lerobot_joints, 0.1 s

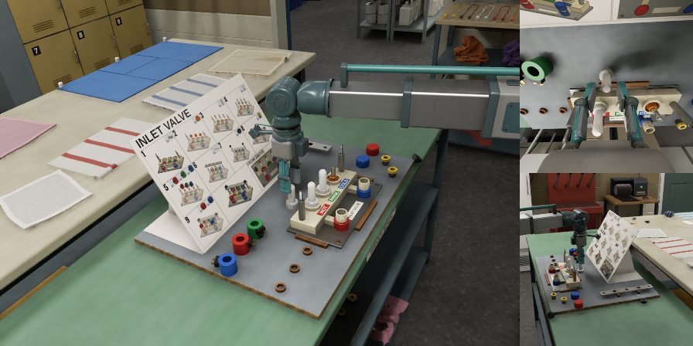R joints -13 90 127 127 0 -90 13, 748 155 89, 0 0 -100, -1 -100 0, 35. Torso joints 632. Camera 288 939 709, 48 -69 -54, -85 -52 -9
{"j1.pos": -12.6, "j2.pos": 89.6, "j3.pos": 127.4, "j4.pos": 127.4, "j5.pos": -0.1, "j6.pos": -89.7, "j7.pos": 13.2, "grip.pos": 36, "t1.pos": 631.6}

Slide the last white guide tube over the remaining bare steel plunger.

{"j1.pos": -12.6, "j2.pos": 88.2, "j3.pos": 127.6, "j4.pos": 127.6, "j5.pos": -0.1, "j6.pos": -88.2, "j7.pos": 13.2, "grip.pos": 36, "t1.pos": 631.7}
